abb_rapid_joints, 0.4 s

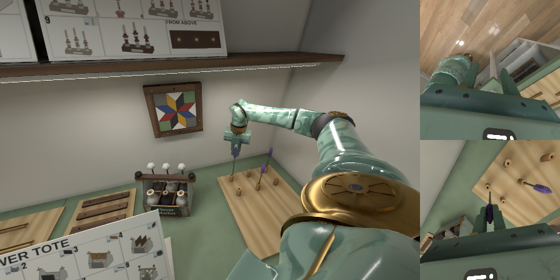R joints 68 81 -70 90 -126 102 -140, 408 -532 1024, 0 0 -100, -89 -46 0, 14. L joints 98 93 -106 98 -120 94 -109, 343 557 1014, 0 1 -100, 100 6 0, 48. Torso joints 408. Base. Head -45 34. Camera 107 -63 1464, 59 -59 -56, -71 -71 0
T_ROB_R: MoveAbsJ [67.8,80.7,-69.5,89.8,-125.9,101.7,-140.1], vmax, fine, tool0;
T_ROB_R: g_MoveTo 14.1;
T_ROB_L: MoveAbsJ [98.0,92.8,-105.7,98.2,-120.5,93.7,-108.6], vmax, fine, tool0;
T_ROB_L: g_MoveTo 47.9;
Set_torso [408.0];
Set_base [0.0,0.0,0.0];
Set_head [-44.9,34.0];

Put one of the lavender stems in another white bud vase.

T_ROB_R: MoveAbsJ [67.9,85.2,-67.5,110.9,-126.7,106.0,-125.4], vmax, fine, tool0;
T_ROB_R: g_MoveTo 9.3;
T_ROB_L: MoveAbsJ [98.0,92.7,-105.7,98.2,-120.5,93.7,-108.6], vmax, fine, tool0;
Set_base [0.0,-0.1,0.0];
Set_head [-44.8,34.0];
